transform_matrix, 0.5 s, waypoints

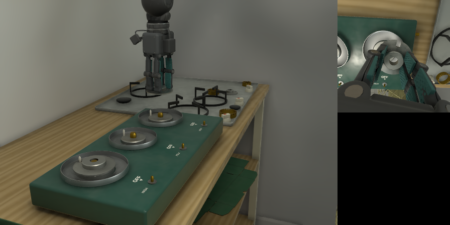R 706 -120 164, 0 -1 -100, -49 -87 1, 37. Camera 545 884 417, 13 -94 -32, -99 -13 -1
matrix: 0.870 -0.494 -0.001 0.706 -0.494 -0.870 -0.005 -0.120 0.002 0.005 -1.000 0.164; gripper: 0.037

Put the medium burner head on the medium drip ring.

matrix: 0.962 -0.275 0.002 0.701 -0.275 -0.962 -0.005 -0.090 0.003 0.005 -1.000 0.147; gripper: 0.028
